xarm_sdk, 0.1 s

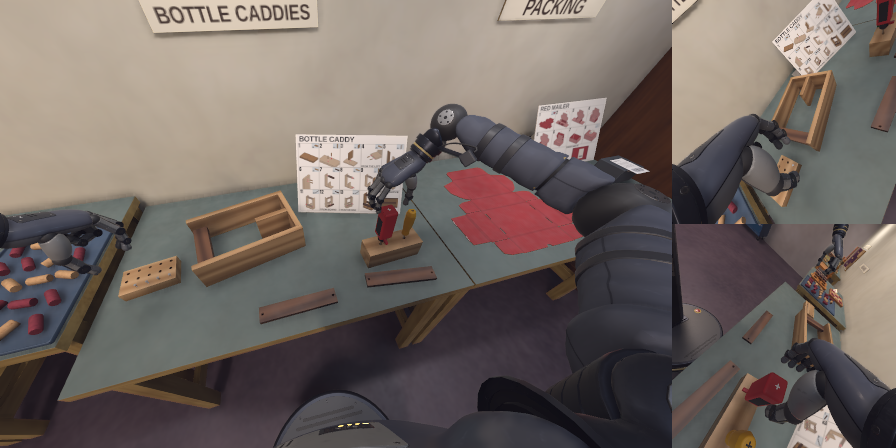R 532 -254 252, 0 0 -100, -10 100 0, 69, tips 15 5 124, 21 88 126, 4 89 126, -13 89 121, -27 90 109. L 464 364 293, 0 -4 -100, -89 47 -2, 42, tips 15 -18 125, 24 -75 125, 6 -76 125, -10 -40 66, -22 -40 59. Base. Head -12 47. Camera 128 -16 652, 67 -14 -73, -21 -98 0
right.set_servo_cartesian([531.8, -254.1, 252.2, -179.9, -0.2, -174.4])
right.set_gripper_position(607)
right.move_thumb(14.6, 5.0, 124.4)
right.move_index(21.2, 88.4, 125.7)
right.move_middle(4.1, 88.7, 125.6)
right.move_ring(-12.7, 88.5, 121.3)
right.move_little(-27.2, 90.1, 108.9)
left.set_servo_cartesian([464.2, 363.6, 293.3, -179.1, -1.9, -117.8])
left.set_gripper_position(375)
left.move_thumb(15.1, -18.0, 124.5)
left.move_index(23.9, -75.3, 125.4)
left.move_middle(6.4, -75.6, 125.0)
left.move_ring(-10.0, -40.4, 66.2)
left.move_little(-21.6, -39.5, 59.3)
base.move(0.0, 0.0, 0.0)
head.move(-11.9, 47.0)

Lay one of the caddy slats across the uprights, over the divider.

right.set_servo_cartesian([530.8, -253.3, 246.6, -179.7, 0.5, -174.4])
right.move_thumb(14.7, 5.1, 124.4)
right.move_index(21.2, 88.6, 125.7)
right.move_middle(4.2, 88.8, 125.6)
right.move_ring(-12.7, 89.3, 122.0)
right.move_little(-27.3, 90.9, 108.6)
left.set_servo_cartesian([464.3, 363.4, 293.1, -179.2, -2.0, -117.7])
left.set_gripper_position(379)
left.move_thumb(15.3, -17.3, 124.2)
left.move_index(24.7, -75.6, 125.1)
left.move_middle(7.1, -75.1, 124.9)
left.move_ring(-9.9, -40.4, 66.7)
left.move_little(-21.4, -39.2, 59.4)
